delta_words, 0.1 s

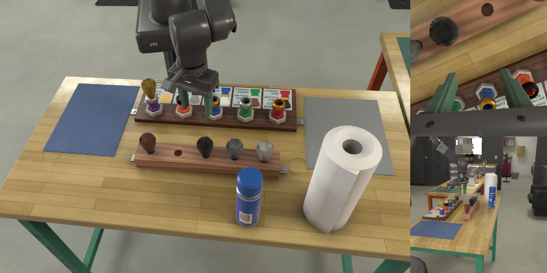R -61 643 629, 0 100 0, -89 0 46, 56. Camera 1566, -5 77 64, 100 6 0

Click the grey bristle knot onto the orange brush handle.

R right 39 down 6 near 36 cw 5
